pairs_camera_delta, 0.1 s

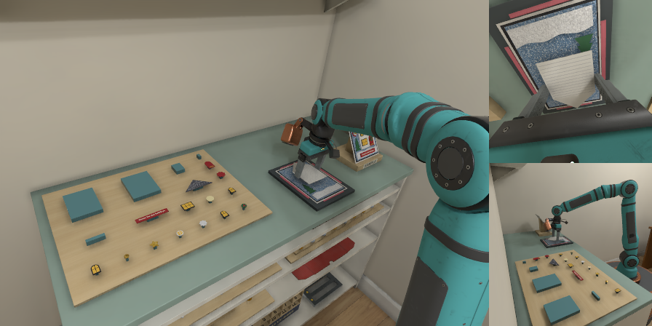R 219 24 1061, -14 78 61, -81 27 -53, 88. Camera 1417, 8 -83 -55

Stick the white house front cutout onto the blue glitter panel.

position x=+29 y=+7 z=+4 rotation rx=+0.0 ry=+0.2 rz=-0.3 grip=-2
